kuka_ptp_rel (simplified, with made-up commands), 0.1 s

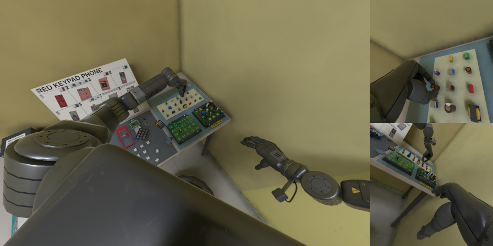R joints -66 131 17 134 -42 -33 127, 330 -148 905, 19 23 -95, 63 72 30, 96, tips 15 -12 123, 21 106 124, 4 106 125, -13 107 122, -28 104 102. L joints 42 39 -43 75 38 -56 25, 594 309 836, 0 0 -100, -100 0 0, 5, tips 15 -32 124, 16 -59 125, 7 -44 73, -10 -40 64, -21 -39 59. Torso joints 346. Base. Head 26 57. Camera 59 30 1424, 48 24 -85, 44 -90 0

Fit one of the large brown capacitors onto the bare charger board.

L: PTP_REL {A1 0.08, A2 0.04, A3 0.01, A4 0.17, A5 0.02, A6 -0.19, A7 0.06}
L: GRIP(0.3)
L: SET_middle({middle_x 0.0, middle_y -0.1, middle_z -1.2})
L: SET_ring({ring_x 0.0, ring_y 0.0, ring_z -1.3})
